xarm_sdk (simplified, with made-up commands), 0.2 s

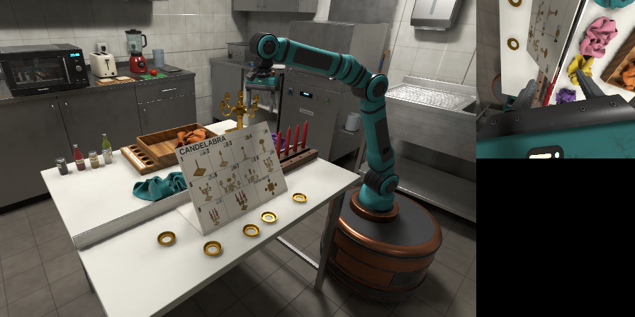R 480 649 330, 1 0 -100, 95 31 0, 78. Base. Camera -71 1541 663, 52 -71 -47, -80 -60 2
arm.set_servo_cartesian([479.7, 649.2, 329.8, 179.7, 0.3, 108.1])
arm.set_gripper_position(600)
base.move(0.0, 0.0, 0.0)

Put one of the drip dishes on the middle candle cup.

arm.set_servo_cartesian([426.1, 705.2, 315.1, 180.2, -0.1, 107.7])
base.move(0.2, -0.1, 0.0)
